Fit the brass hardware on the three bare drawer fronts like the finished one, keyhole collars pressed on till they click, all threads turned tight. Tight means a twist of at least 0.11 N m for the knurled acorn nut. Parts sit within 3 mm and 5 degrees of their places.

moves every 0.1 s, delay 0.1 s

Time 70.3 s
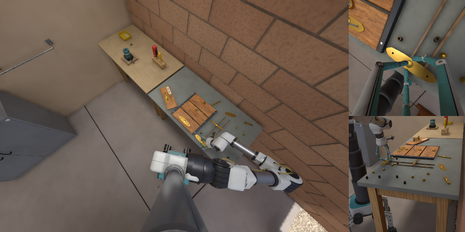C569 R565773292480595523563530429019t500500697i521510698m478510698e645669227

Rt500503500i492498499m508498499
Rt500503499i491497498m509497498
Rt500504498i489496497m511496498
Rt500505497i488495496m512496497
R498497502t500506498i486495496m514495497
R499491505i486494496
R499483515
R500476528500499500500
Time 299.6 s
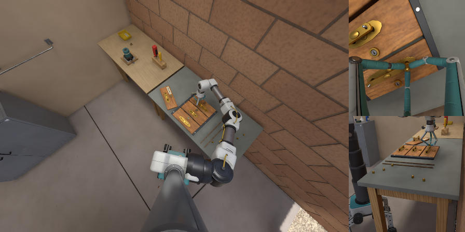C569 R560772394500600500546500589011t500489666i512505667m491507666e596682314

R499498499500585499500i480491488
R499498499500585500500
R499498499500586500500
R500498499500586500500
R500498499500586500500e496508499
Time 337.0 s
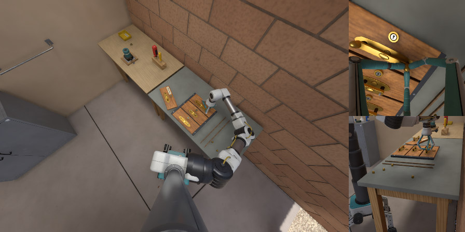C569 R582772371500600500547500412011t500488666i510506667m489506667e617694289

R498499499500586500500
R498499499499585500500
R498499499500585499500
R498499500500585499500e491516497
R498499500500585499500
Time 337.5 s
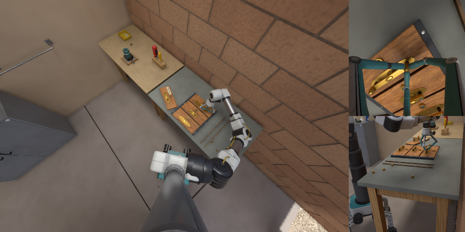C569 R581772371500600500442500419011t500489666i510506667m489506667e615698288

R499499500500585500500
R499499500500585500500
R499499500500585500500t500509496i486493492m513492491
R499499500499585499500
R499499500499585500500e485518497
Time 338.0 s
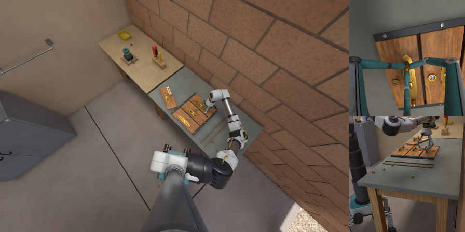C569 R581772371499600500401499516011t500488666i510506667m489506667e611704287

R499499500499582500500t500507497i489495495m510494494
R499499500500563499500t500502499i496498498m504498498
R500499500500537499500t500500499i500501500m500500501
R500499500500496499500t500499499i501501500m499501500
R499499500500460500500t500498500i501501500m498501500
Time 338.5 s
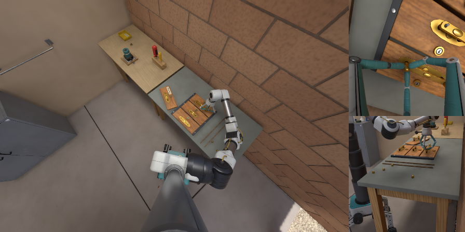C569 R581772371500600500437500577014t500487667i512507668m489507667e607709286

R499499499500433500500t500498500i502501500m497501500
R499498499500421500500t500497500i502501500
R499499499500416500500m498501500
R499498499500415500500t500499500i502501500
R499499499500415500500e510486503
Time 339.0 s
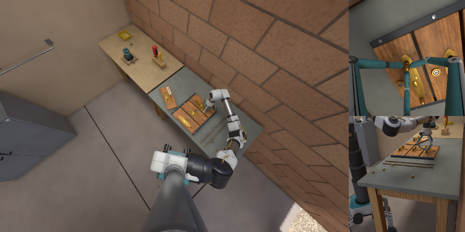C569 R581772371500600500400500493020t500483667i514508668m486509667e612703288

R499498499500415501500t500500501
R499499499500414501500
R499498499500414501500
R499499499501414500500
R499498499501414500500
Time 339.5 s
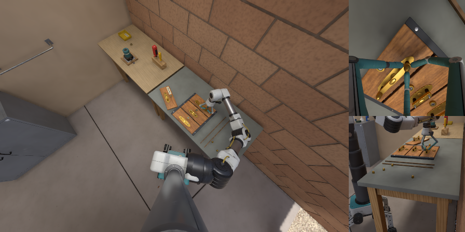C569 R582772371500600499463499407021t500483668i515509668m485509667e615697289

R499499499501414500500
R499498499500415500500
R499499499500415500500
R499499499500415500500
R499499499500414500500e504492501
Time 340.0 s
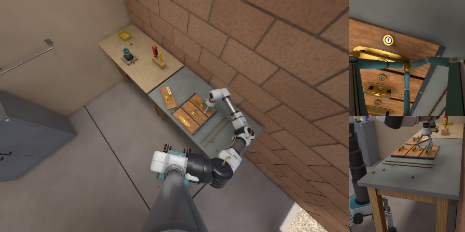C569 R581772371500600500567500426021t500483668i515509668m485509667e618692290

R499498499500414501500
R499498499500414500500
R499498500500414500500
R499499499500414500500
R499499499500414500500
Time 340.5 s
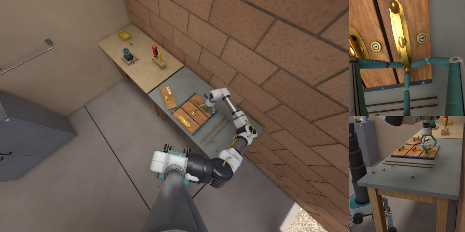C569 R581772371500600500599500517021t500483668i515509668m485509667e619689291

R499499499500415501500
R499499499500415501500
R499498500500414500500
R499498499500418500500t500503500i497499500m502499500
R499498499500439500500t500505500i495497500m504497500
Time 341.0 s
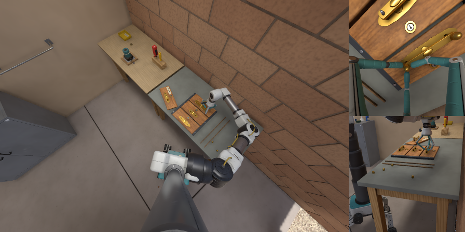C569 R581772371500600500517500598020t500484668i515508668m486508667e620684292

R499498499500463500500t500505500
Rt500500499i495497500m504498500
Rt500502498i497498498m502499498
Rt500507496i493496495m507496496
Rt500511494i488493492m511494493
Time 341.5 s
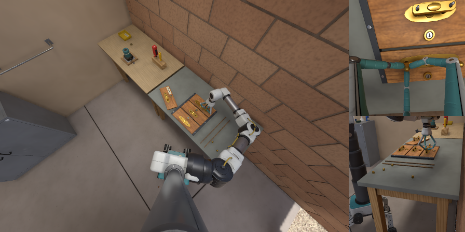C569 R581772371500600500485500599012t500488667i511506668m489506667e620683293

Rt500512493i487492491m512493492
Rt500511494
Rm512493493
Rt500507497i491494494m508496495
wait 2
R499498500500525500500t500509495i488492492m511494493
R499498500500550500500t500510494i487492491m512494493
R499498499500572500500
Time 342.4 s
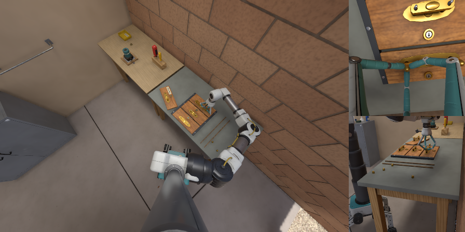C569 R581772371500600500503500600011t500488667i511505667m490506667e620684292

R499498499500581500500t500512493i485492490m513492491e497511497
R499498499500584500500t500513492i483492488m515491490
R499498499500585500500t500514492i481490487m517489489
R499498499500585500500
R499498499499586500500i481491487
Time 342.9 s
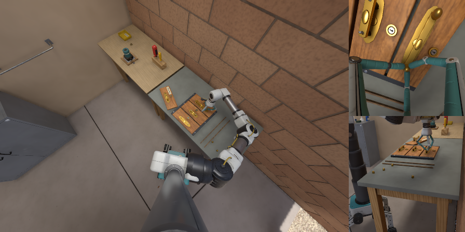C569 R581772371500600500589500545011t500488666i511505667m490506666e619688291

R499498499499586500500
R499498499500586500500
R499498499500586500500
R499498499500585500500e495514496
R499498499500585500500
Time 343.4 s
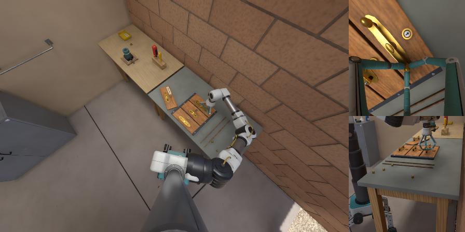C569 R581772371500600500580500439011t500489666i511506667m489507667e618691290

R499498499500583500500
R499498499500573499500
R499498499500560499500
R499498499500549500500
R499498499500543500500
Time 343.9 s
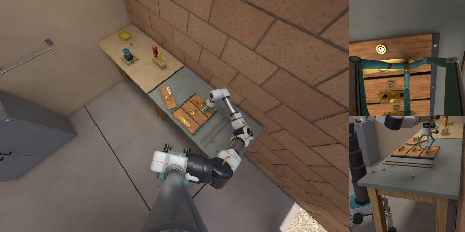C569 R582772371500600499500499400011t500489666i511506667m489507667e616695289

R499498499500541500500
R498498499500540500500
R498498499500540499500
R498498499500539499500t500513493i480491487m517488488
R499498500500539499500
